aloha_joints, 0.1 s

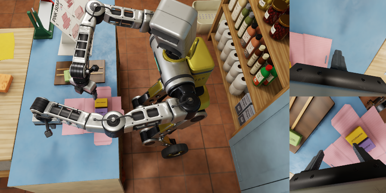R joints 106 16 -106 90 -76 80 22, 450 -31 79, 2 -3 -100, -75 66 -4, 88. L joints 92 6 -89 37 89 -88 111, 621 102 73, 8 -1 -100, 98 -17 8, 0. Torso joints 310. Base. Camera 340 567 1121, -14 -44 -89, -97 24 3
[1.599, 0.112, -1.558, 0.653, 1.546, -1.531, 1.940, 0.00, 1.844, 0.276, -1.847, 1.567, -1.332, 1.405, 0.378, 0.80, 0.310, 0.000, 0.000, 0.000]

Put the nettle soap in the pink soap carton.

[1.598, 0.112, -1.558, 0.652, 1.545, -1.530, 1.940, 0.00, 1.860, 0.363, -1.895, 1.524, -1.329, 1.423, 0.519, 0.80, 0.310, 0.000, 0.000, 0.000]
